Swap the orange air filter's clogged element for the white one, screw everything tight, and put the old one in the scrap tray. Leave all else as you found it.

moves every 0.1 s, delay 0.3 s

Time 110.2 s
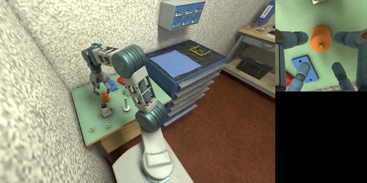C548 R439644380500600500413500550069t500456657i544500657m500544658r456500658e492558335

R500511500
R500523500t500503500i497500500m500496500r503500500
R500532500t500506499i490500498m500490498r510500498
R500534500t500503500i497500500m500497500r503500500
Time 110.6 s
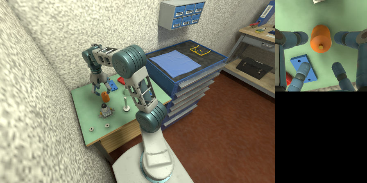C548 R439645380500600500413499550069t500456657i544500657m500544658r456500658e492559336

R501528500t500507499i488500497m500488497r513500497
R501519500500500500500t500499501i502500501m500503501r498500501
R500509500i503500501m500503501
hold
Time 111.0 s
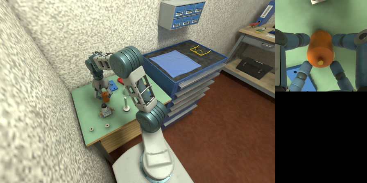C548 R439659380500600500413500550058t500461657i538500657m500538657r462500657e489561338

hold
Rt500506500i494500500m500494500r506500500
Rt500502499i496500499m500496499r504500499
Rt500510497i484500495m500484495r516500495
